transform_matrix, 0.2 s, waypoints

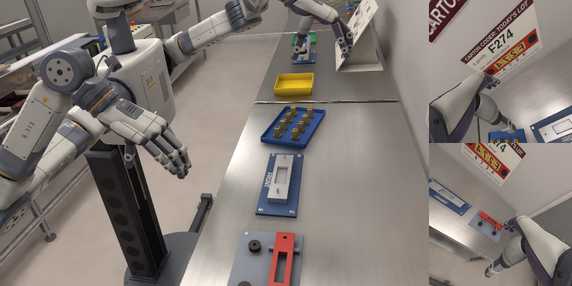R 335 -453 257, 0 0 -100, 100 0 0, 96, tips 15 -12 123, 21 106 124, 4 106 125, -13 107 122, -28 104 102. L 620 -81 330, 0 0 -100, -100 0 0, 96, tips 15 12 123, 21 -106 124, 4 -106 125, -13 -107 122, -28 -104 102. Base. Camera 639 -942 612, -30 81 -51, 95 27 -14
right matrix: 0.000 1.000 0.000 0.335 1.000 0.000 -0.001 -0.453 -0.001 0.000 -1.000 0.257; gripper: 0.096; thumb: 0.015 -0.012 0.123; index: 0.021 0.106 0.124; middle: 0.004 0.106 0.125; ring: -0.013 0.107 0.122; little: -0.028 0.104 0.102
left matrix: 0.002 -1.000 -0.001 0.620 -1.000 -0.002 -0.001 -0.081 0.001 0.001 -1.000 0.330; gripper: 0.096; thumb: 0.015 0.012 0.123; index: 0.021 -0.106 0.124; middle: 0.004 -0.106 0.125; ring: -0.013 -0.107 0.122; little: -0.028 -0.104 0.102
base: 0.000 0.000 0.000

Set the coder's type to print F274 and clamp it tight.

right matrix: 0.000 1.000 0.000 0.335 1.000 0.000 0.000 -0.454 0.000 0.000 -1.000 0.257
left matrix: 0.002 -1.000 -0.001 0.620 -1.000 -0.002 0.000 -0.082 0.000 0.001 -1.000 0.330
